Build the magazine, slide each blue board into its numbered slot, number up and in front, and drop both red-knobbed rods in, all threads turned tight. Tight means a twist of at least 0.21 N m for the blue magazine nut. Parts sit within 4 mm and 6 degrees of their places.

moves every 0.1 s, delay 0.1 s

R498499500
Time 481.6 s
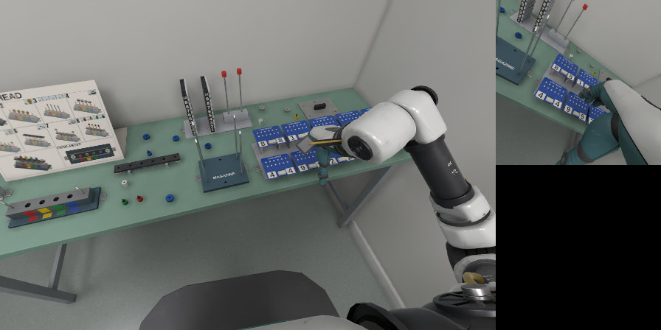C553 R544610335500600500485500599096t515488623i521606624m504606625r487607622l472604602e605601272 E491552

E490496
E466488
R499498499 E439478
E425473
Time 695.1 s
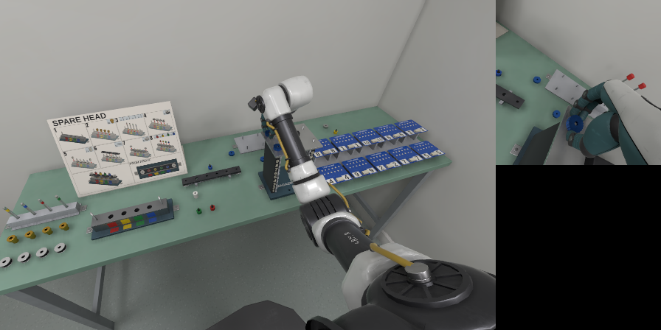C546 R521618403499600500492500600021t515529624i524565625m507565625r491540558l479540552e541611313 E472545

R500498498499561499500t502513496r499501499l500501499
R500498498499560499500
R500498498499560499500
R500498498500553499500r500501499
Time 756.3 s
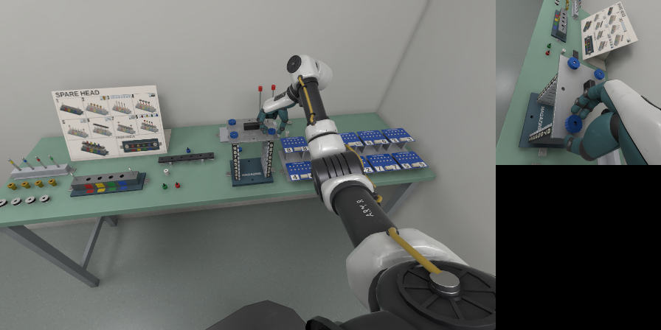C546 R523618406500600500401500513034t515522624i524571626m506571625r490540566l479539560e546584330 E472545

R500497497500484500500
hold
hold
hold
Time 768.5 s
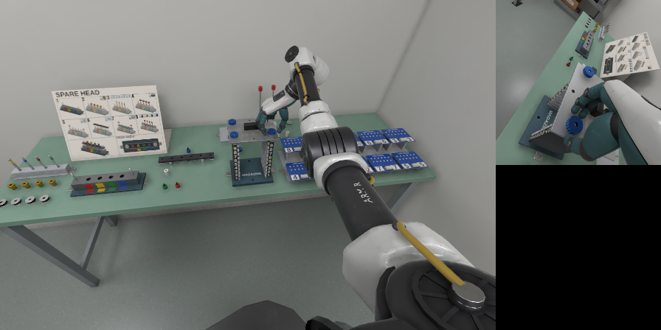C546 R524618406500600500400500494032t515524624i523570626m507570625r490540566l479539560e543577332 E472545

R499498498500501500500t500504500i500495500
R499498498500502500500t500504500i500494500m500495500
Rt499499500i500495500m500495500
R500498497500503500500i500499500m500495500
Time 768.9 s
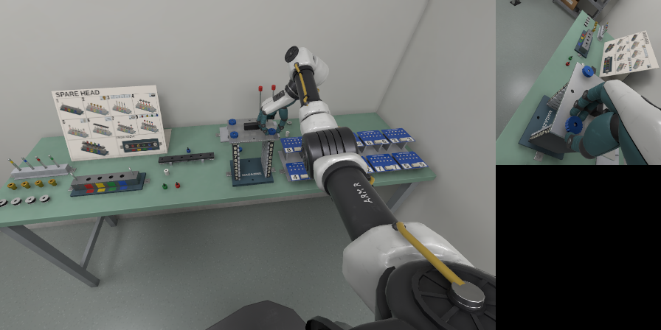C546 R524618406500600500400500495023t515526624i524564626m507564625r490540566l479539560e543578332 E472545

R500498498500511500500t500504499i500498499m500499499
R501499498500521500500t501511498i499496499m499498499r500500498l500501498
R501499497500531500500t502516496i499493498m499496498r500500497l500500497
R501498497500538500500t502515496i499493498m499494498l501500497
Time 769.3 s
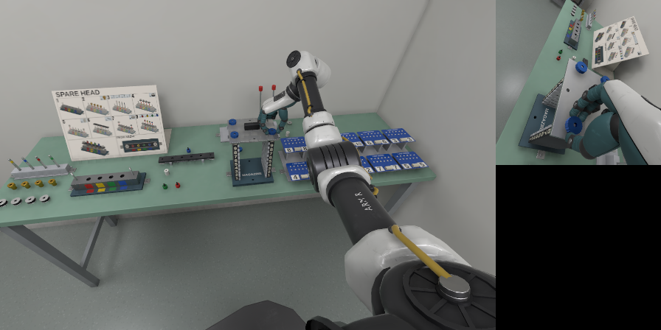C546 R524618406500600500402500521021t515528624i524564626m506564625r490540565l479539558e549589327 E472545

R499498497500543500500i499491497m500493497r500500497l501500497
R499498498500549500500m500492497r500500497
R499498498500553500500t503513497l500500498
R499498498500554500500r500500497l500500498
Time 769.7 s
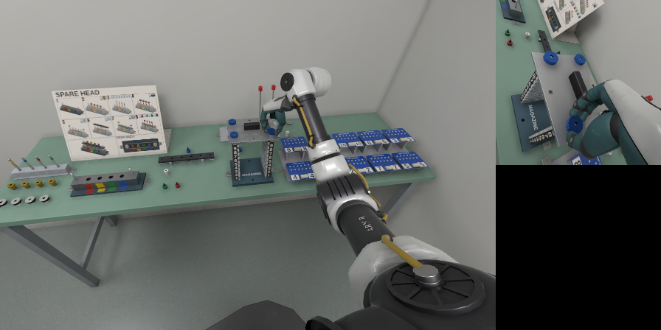C546 R524618406500600500434500575020t514528624i524563625m506564625r491540561l479539555e553603318 E472545

R499498498500555500500
R499498498500554500500r500500497l500501498
R499498498500555499500
R499498498499555499500
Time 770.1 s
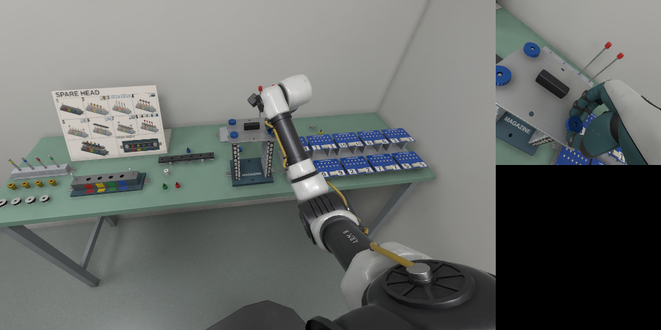C546 R524618406499600500502500600020t515528624i524564625m506564625r491540558l479540553e540610314 E472545

R499498498499555499500r499501499l500501498
R499498498499555499500
R499498498499555499500
R499498498499555499500t503514496r500501499l500501499
